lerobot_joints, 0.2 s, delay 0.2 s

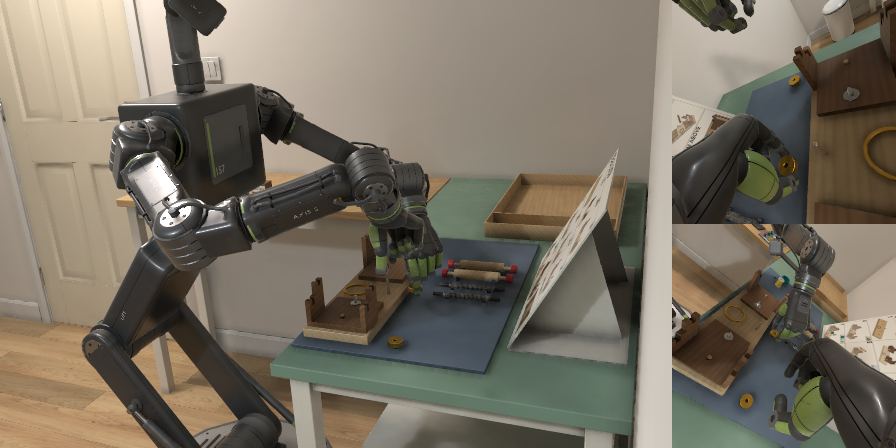R joints 68 40 -53 74 100 -89 -61, 531 -202 158, -1 0 -100, -1 100 0, 13, tips 17 27 107, 17 66 108, 6 43 74, -10 40 66, -22 39 59. L joints 55 22 -63 89 59 -63 -3, 509 -15 44, 1 0 -100, -51 86 -1, 12, tips 15 -27 124, 15 -64 126, 7 -44 65, -10 -41 57, -21 -41 52. Torso joints 405. Base. Camera 927 -1214 608, -41 85 -31, 91 41 -9
{"right_j1.pos": 68.4, "right_j2.pos": 39.7, "right_j3.pos": -52.9, "right_j4.pos": 73.8, "right_j5.pos": 99.9, "right_j6.pos": -89.1, "right_j7.pos": -60.5, "right_grip.pos": 13, "right_thumb_x.pos": 17.2, "right_thumb_y.pos": 27.0, "right_thumb_z.pos": 106.7, "right_index_x.pos": 17.3, "right_index_y.pos": 66.5, "right_index_z.pos": 107.6, "right_middle_x.pos": 6.2, "right_middle_y.pos": 43.3, "right_middle_z.pos": 74.0, "right_ring_x.pos": -9.9, "right_ring_y.pos": 40.1, "right_ring_z.pos": 65.8, "right_little_x.pos": -21.7, "right_little_y.pos": 39.4, "right_little_z.pos": 59.2, "left_j1.pos": 55.2, "left_j2.pos": 21.5, "left_j3.pos": -63.3, "left_j4.pos": 89.4, "left_j5.pos": 58.5, "left_j6.pos": -62.7, "left_j7.pos": -2.8, "left_grip.pos": 12, "left_thumb_x.pos": 15.4, "left_thumb_y.pos": -27.0, "left_thumb_z.pos": 124.1, "left_index_x.pos": 15.5, "left_index_y.pos": -64.2, "left_index_z.pos": 125.8, "left_middle_x.pos": 6.6, "left_middle_y.pos": -43.7, "left_middle_z.pos": 65.3, "left_ring_x.pos": -9.6, "left_ring_y.pos": -40.8, "left_ring_z.pos": 57.3, "left_little_x.pos": -21.5, "left_little_y.pos": -40.7, "left_little_z.pos": 52.3, "t1.pos": 405.5, "forward.pos": 0.0, "left.pos": 0.0, "turn_left.pos": 0.0}

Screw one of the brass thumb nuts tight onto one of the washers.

{"right_j1.pos": 68.4, "right_j2.pos": 39.6, "right_j3.pos": -52.9, "right_j4.pos": 73.7, "right_j5.pos": 99.9, "right_j6.pos": -89.1, "right_j7.pos": -60.6, "right_grip.pos": 13, "right_thumb_x.pos": 17.1, "right_thumb_y.pos": 27.1, "right_thumb_z.pos": 106.3, "right_index_x.pos": 17.2, "right_index_y.pos": 66.4, "right_index_z.pos": 107.6, "right_middle_x.pos": 6.2, "right_middle_y.pos": 43.5, "right_middle_z.pos": 74.2, "right_ring_x.pos": -9.9, "right_ring_y.pos": 40.4, "right_ring_z.pos": 65.5, "right_little_x.pos": -21.5, "right_little_y.pos": 39.4, "right_little_z.pos": 59.2, "left_j1.pos": 52.7, "left_j2.pos": 32.3, "left_j3.pos": -60.8, "left_j4.pos": 109.3, "left_j5.pos": 59.2, "left_j6.pos": -68.4, "left_j7.pos": 5.1, "left_grip.pos": 0, "left_thumb_x.pos": 16.0, "left_thumb_y.pos": -37.8, "left_thumb_z.pos": 121.6, "left_index_x.pos": 16.5, "left_index_y.pos": -52.2, "left_index_z.pos": 121.8, "left_middle_x.pos": 6.6, "left_middle_y.pos": -44.2, "left_middle_z.pos": 63.2, "left_ring_x.pos": -10.1, "left_ring_y.pos": -41.4, "left_ring_z.pos": 56.5, "left_little_x.pos": -21.4, "left_little_y.pos": -41.2, "left_little_z.pos": 51.2, "t1.pos": 405.5, "forward.pos": 0.1, "left.pos": 0.0, "turn_left.pos": 0.0}
